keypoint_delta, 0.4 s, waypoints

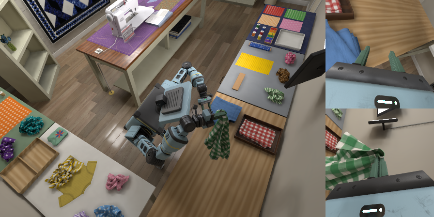R 263 868 537, 95 10 28, 7 -99 12, 2. L 287 1369 891, 21 65 -73, -89 -19 -42, 55. Base. Camera 1576, -6 82 56, 100 8 0

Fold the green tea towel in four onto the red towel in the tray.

R500500500500496500500505499 L500500500 B500500500
